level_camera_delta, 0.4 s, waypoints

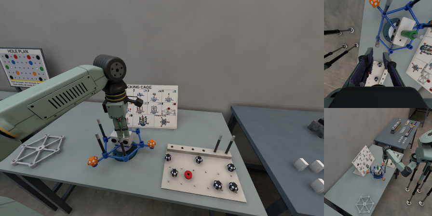R -152 340 351, -1 100 -1, -10 1 99, 26. Base. Camera 581, 0 55 83, 100 0 0

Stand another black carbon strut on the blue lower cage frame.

R648507521500503499500 B500500500
